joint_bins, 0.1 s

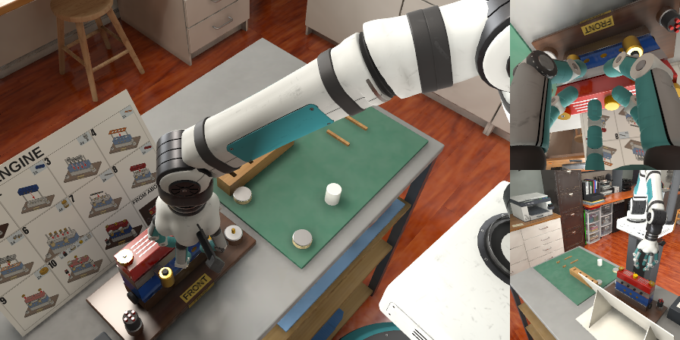R joints -48 23 105 -11 48 31, 450 377 205, 16 -4 -99, 91 40 13, 42, tips 0 -28 146, 27 -9 147, 17 23 147, -17 23 146, -28 -9 146. Torso joints 757. Base. Camera 43 588 951, 47 -41 -78, -65 -76 1

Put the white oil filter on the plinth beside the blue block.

137 118 143 130 120 114 67 128 128 128 128 128 128 128 128 128 128 128 128 128 128 128 128 128 128 128
